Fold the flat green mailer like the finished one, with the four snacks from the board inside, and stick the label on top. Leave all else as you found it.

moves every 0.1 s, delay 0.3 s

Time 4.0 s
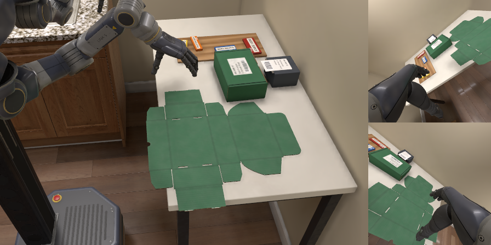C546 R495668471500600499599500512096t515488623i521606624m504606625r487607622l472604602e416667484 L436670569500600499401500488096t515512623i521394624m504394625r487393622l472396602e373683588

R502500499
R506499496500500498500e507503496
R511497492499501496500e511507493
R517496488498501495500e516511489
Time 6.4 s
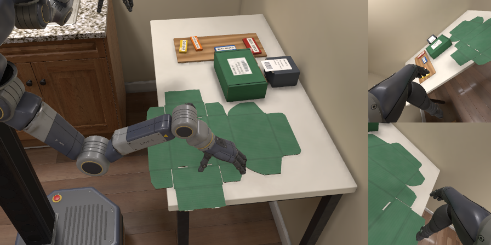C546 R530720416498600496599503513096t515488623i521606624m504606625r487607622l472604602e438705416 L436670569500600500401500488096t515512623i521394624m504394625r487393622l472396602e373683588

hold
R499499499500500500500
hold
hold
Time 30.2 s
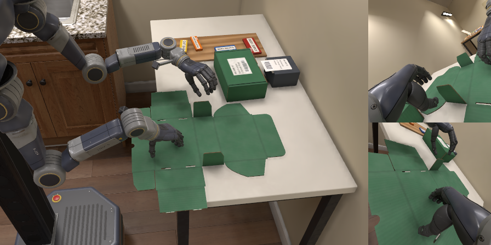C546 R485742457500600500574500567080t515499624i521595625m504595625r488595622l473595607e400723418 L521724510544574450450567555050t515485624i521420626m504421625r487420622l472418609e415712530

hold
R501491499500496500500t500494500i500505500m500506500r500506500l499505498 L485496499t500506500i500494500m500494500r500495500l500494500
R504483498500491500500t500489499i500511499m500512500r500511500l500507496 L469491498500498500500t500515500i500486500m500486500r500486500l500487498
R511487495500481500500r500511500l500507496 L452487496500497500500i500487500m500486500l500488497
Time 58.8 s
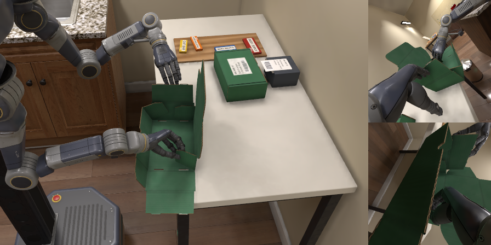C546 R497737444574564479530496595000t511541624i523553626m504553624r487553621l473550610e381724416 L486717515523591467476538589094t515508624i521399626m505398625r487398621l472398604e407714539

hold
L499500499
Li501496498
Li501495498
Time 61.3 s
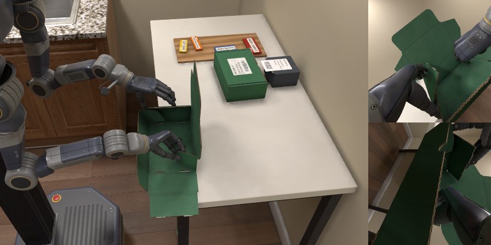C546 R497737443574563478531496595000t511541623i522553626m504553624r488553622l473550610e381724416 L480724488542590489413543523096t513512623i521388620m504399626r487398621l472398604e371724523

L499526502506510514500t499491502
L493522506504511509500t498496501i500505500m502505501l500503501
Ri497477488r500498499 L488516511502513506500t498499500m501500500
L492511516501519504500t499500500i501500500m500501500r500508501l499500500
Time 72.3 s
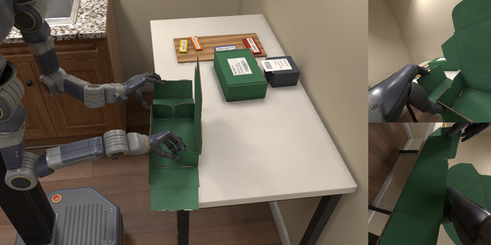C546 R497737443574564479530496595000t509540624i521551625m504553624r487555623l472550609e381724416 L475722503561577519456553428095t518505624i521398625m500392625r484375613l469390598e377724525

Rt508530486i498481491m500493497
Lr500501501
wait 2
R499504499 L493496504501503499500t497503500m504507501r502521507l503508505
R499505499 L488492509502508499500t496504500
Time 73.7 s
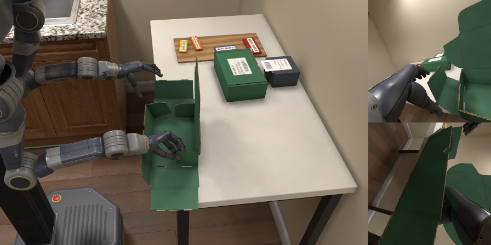C546 R497738443575563479530496595000t509540624i521551625m504553624r487555623l472550609e381724416 L470719517560580492432545443095t514508624i521398625m504398625r488397621l473402606e349719517

Ri497483492r501497499 L505515504490512514500
Ri497484492l501499500 L505518501489511516500
L505518498489510517500
Ri497482491 L503516491491506516500
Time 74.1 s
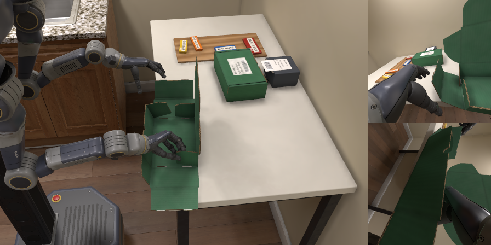C546 R497738443575563479530496595000t509540624i522551625m504553623r486555622l471551610e381724416 L471723522545585471417527452095t515508624i521398625m504398625r488398621l473402606e354721517

Ri498481490 L501512482493500513500
L499507478496495507500
Rt509530486i497483492l500501500 L497503477500492501500
L496499477502490498500
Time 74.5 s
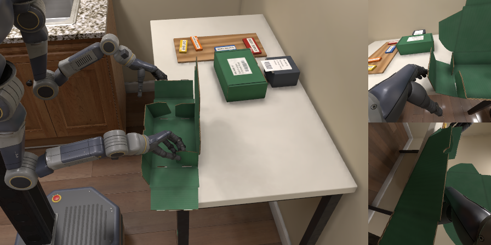C546 R497738444575563479530496595000t509540624i522551625m504553624r487555622l472550610e381724416 L472731519520587454409499460095t515508624i521398625m504398625r488398621l473402606e369724520

Ri498482491 L496498477502489498500
L497499480501490498500
Ri498481490l501499499 L497500485501492498500i500504502
Ri499480489 L498500490500496499500i501505502
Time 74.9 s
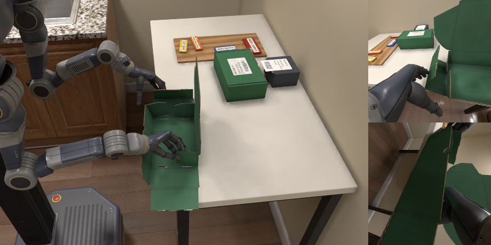C546 R497738443575563479530496595000t509540624i521551625m504553624r487555622l471551610e381724416 L471732510524587456415497448096t515508624i521395624m504398625r488398621l473402606e367724521

Li501506502m500502500
Ri498482491l500501500 Li501506502
Li500506502
Lm500503501
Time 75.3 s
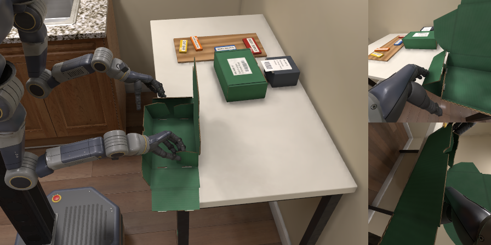C546 R497738443574563479530496595000t509540624i522551625m504553624r487555622l472550609e381724416 L471731505531586460421500439096t515508624i521396625m504396625r488398621l473402606e365723522

Ri499480490l499500501 Li500506501
hold
Rl501499500 L500501497500500500500
L502501495500499500500
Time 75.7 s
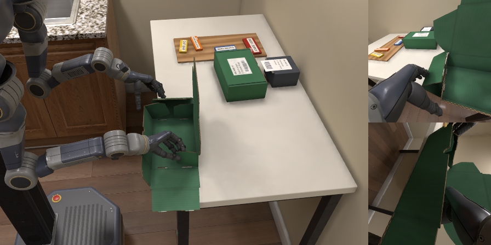C546 R497738443574563479530496595000t509540624i520551625m504553624r487555622l471551609e381724416 L471731505531586460421500439096t515508624i521398625m504397625r488398621l473402606e365723522

Ri498481491 L504501494500498500500
L508501493i501503501
L512501492500500501500
L514501494500502501500i501501501m501502500
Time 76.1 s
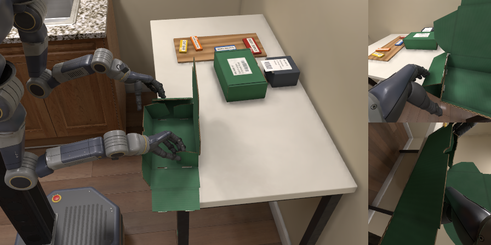C546 R497738443574563479530496595000t509540624i521551625m504553624r487555622l471550609e381724416 L472731505532586462422501437094t515508624i520400625m503398625r488398621l473402606e365723522

L514501495500505500500i501500500
L514501496500507500500i501500500
L513501496500509500500i501500500
L510500495500512499500t501499501i501496499
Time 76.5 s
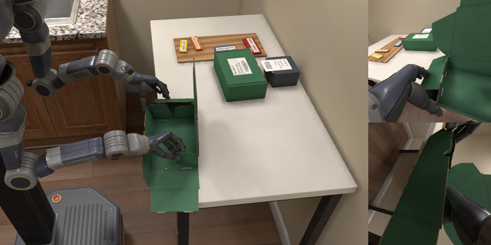C546 R497738443574563479530496595000t510540624i522552626m504553624r487554622l472550609e381724416 L477730503533587462423502437095t514509624i521401626m503398625r488398621l473402606e371724522

L507500494500515498500m501501501
L506500493500516498500i501496499
L504501492500515498500t501498501i500497499
L503502493500513499500i499498499
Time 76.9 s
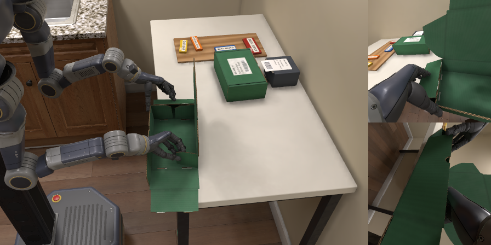C546 R497738443574563479530496595000t510540624i522552626m504553624r487554622l472550609e381724416 L481730502528587459414504449095t514510624i522401626m504398625r488398621l472402606e376724523

L501502494500510500500i499498499
Lt500495502i500499500m501503501r500504500l500499500
Lt500491502i500501500
Lt500489503i500502501m501504501
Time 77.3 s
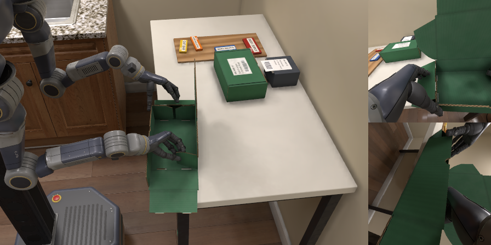C546 R497738443574563479531496595000t510540624i522552626m504553624r487553622l472550609e381724416 L483729500523586455406507465096t515509624i521400626m503396625r488398621l472402605e377724523

hold
L500503496t500495501i500501501
Lt499498500r500501500l500501500
hold
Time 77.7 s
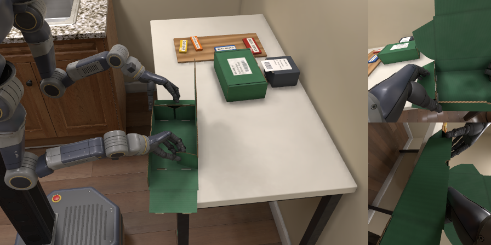C546 R497738443574563479531496595000t510540624i522552626m504553624r487553622l472550609e381724416 L483729500523586455406508467089t516501626i521400626m503396625r488401621l472401605e378724523

L496503498500499500500t500496501i500502501
R498503500 L490501502501495499500t500496501
R498502500 L484499510501491498500t500498500i500501500
R498501500 L481497520500489498500t500499500
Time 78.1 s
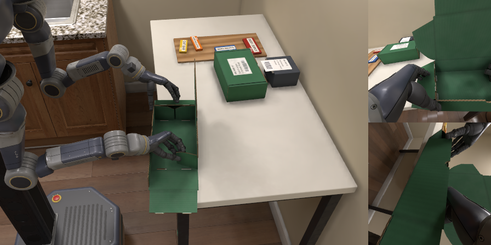C546 R497738443574563479531496595000t510540624i522552626m504553624r487553622l472550609e381724416 L483729500523586455406508467087t515500626i521401626m503396625r488402621l473402605e378724523

L483499528499492501500t500501500r500496500l500496499
L488503533498498504500t500511497i500497499m500499499l500499500
L494511528496503510500
L499521520493507516500l500499500
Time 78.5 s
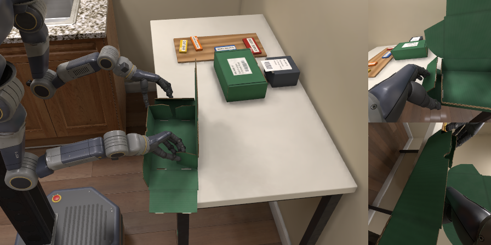C546 R497738443574564479531496595000t510540624i522552626m504553624r487554622l472550609e381724416 L477728506531586459412511454082t515497627i521401626m504400626r488402621l473402605e368724521

L502521511493509515500t500504499m500499500r500499500
L502515503496507509500
L500508500498504505500
L499502499
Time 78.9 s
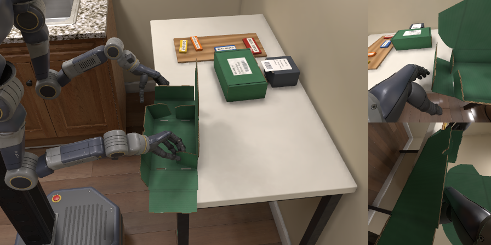C546 R497738443574564479530496595000t510540624i522552626m504553624r487554622l472550609e381724416 L474735516514586451409491459094t515507624i521398625m504399625r488398621l472400604e372724521

hold
R499499500500500500500 L499500500
hold
R499501500
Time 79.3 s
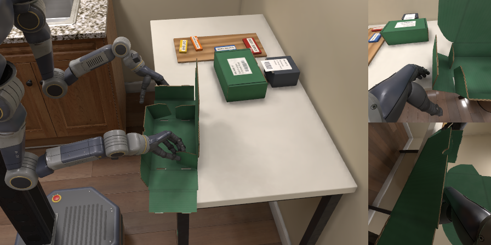C546 R497738443574564479530496595000t510540624i522552626m504553624r487554622l472550609e381724416 L474738516505585448408484465096t515508624i521398625m504398625r488398621l473400605e377724522

L499499500
hold
hold
R498504499
R497505498500500502500 L500500499
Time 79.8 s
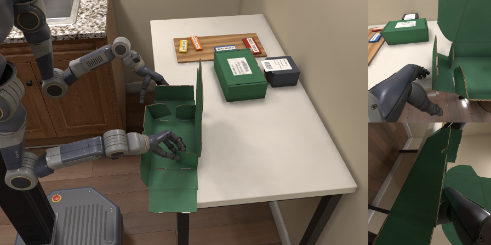C546 R497737443574563479531496595000t510540624i522552626m504553624r487554622l472550609e381724416 L474738516505585448408484465095t515508624i521398625m504398625r488398621l473400605e377724522

R497505498 L500500496500502500500
L500499493500504499500
L500496489501502497500
L499493486502498496500
L497491484503493495500
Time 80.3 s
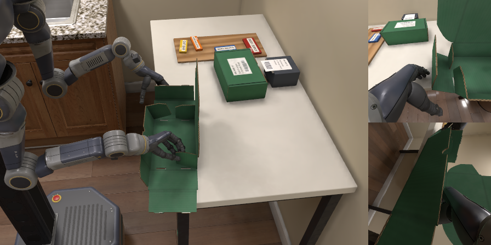C546 R497738443574564479531496595000t510540624i522552626m504553624r487554622l472550609e380724416 L474738516505585448407484466096t515508624i521398625m504398625r488398621l473400605e377724522

L496490482503488494500
L496491481502485494500i501502501
L496492482502485496500
L497493486501488497500
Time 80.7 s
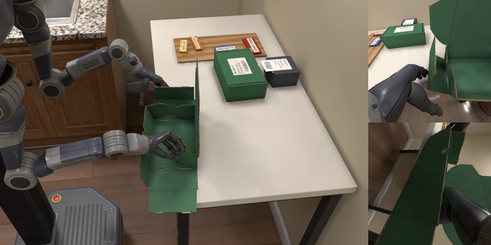C546 R497738443574564479531496595000t510540624i522552626m504553624r487554622l472550609e380724416 L474736511511587451408490462096t515508624i520397625m504398625r488398621l473400605e374724522

L498495490500491498500
L499498494500495499500
Li501501500
hold
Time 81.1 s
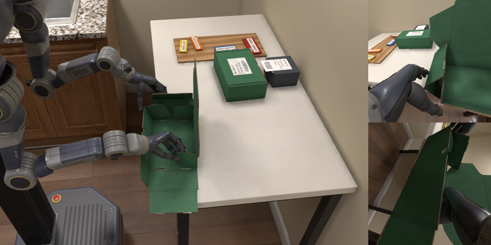C546 R497738443574564479531496595000t510540624i522552626m504553624r487554622l472550609e380724416 L474732503527587458417498444096t515508624i521398625m504398625r488398621l473400605e369724522

hold
L503499499
L506498498501501500500
L510498496501503499500
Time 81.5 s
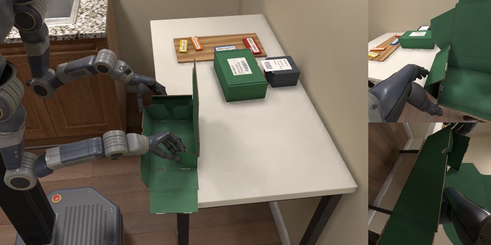C546 R497738443574564479530496595000t510540624i522552626m504553624r487554622l472550609e380724416 L474732502529586459420498440095t515508624i521399626m504398625r488398621l473400605e369724522

L513498495501505498500
L514497495501508497500
L512497495502512497500
Rt507529487i497480490 L509497494502515497500
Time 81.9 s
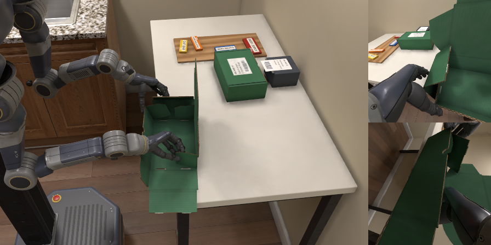C546 R497738443574564479531496595000t510540624i522552626m504553624r487554622l472550609e380724416 L476731501529587459419499441095t515509624i521399625m504398625r488398621l473400605e372724522

L505498493501516497500
L503498493501514497500i500499500
L501499495501511498500
L500499497
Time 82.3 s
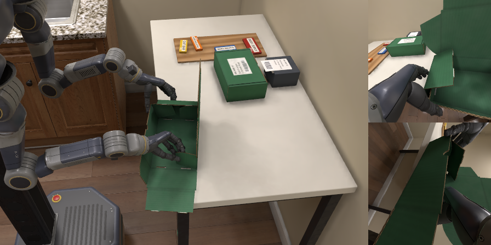C546 R497738443574564479531496595000t510540624i522552626m504553624r487554622l472550609e380724416 L482730499525587457410504456095t515509624i521399625m504398625r488398621l473400605e376724523

hold
Li503502501
hold
Lt500494501i503505501m500505500r500505500l500504502
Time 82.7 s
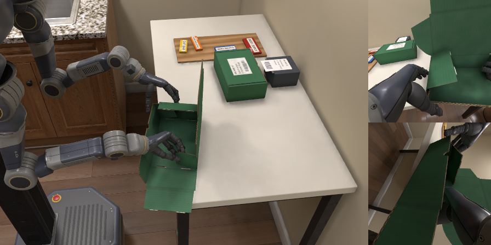C546 R497738442574564479531496595000t510540624i522552626m504553624r487553622l472550609e380724416 L483730497521586454405507470096t515509624i519397625m504398625r488398621l473400605e378724523

R498504500 L501500499t500486500i502511500m500512500r500512500l500510504
R498505500 L502500500t500487500i502511500m500512500r500512500l500510504
R498506500 L502500500t500501500i502511500m500505500r500505500l500503501
R499507500 L502499500t500507500i502506500m500505500r500505500l500502501
L503499500i501506500
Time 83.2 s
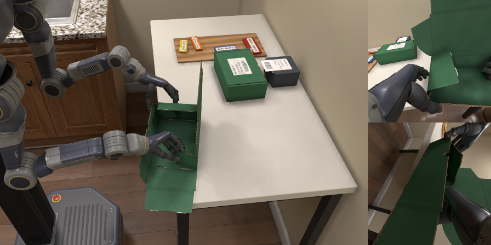C546 R497738442574564478531496595000t510540624i522552626m504553624r487553622l472550609e380724416 L483730498521586454405507470080t515500624i519403625m504406625r488406621l473407608e378724523

L503500500t500490501i501503501m500501500r500503500
L503500499t501474500i501509501m500503500
Rt508530486r500499500l501500500 L503499499t502461497i501515500m500506499r500502500l500502500
R498507500 L503499500t502464495i501517499m500508499
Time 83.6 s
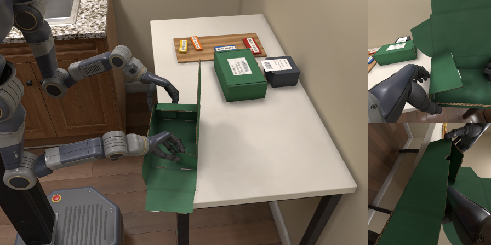C546 R497738442574563478531496595000t510540624i522552626m504553624r487553622l472550609e380723416 L484730498520586454405507471078t515504624i520411625m504413625r488412621l473410609e379724523

Lt501472494i501520498m500511499r500503500l500503500
L501499498t501484496i501519498m500511500r500510500l499510500
L501499498t500493498i501516499r500514500l499514500
Lt500498499i501513499m500503500r500512500
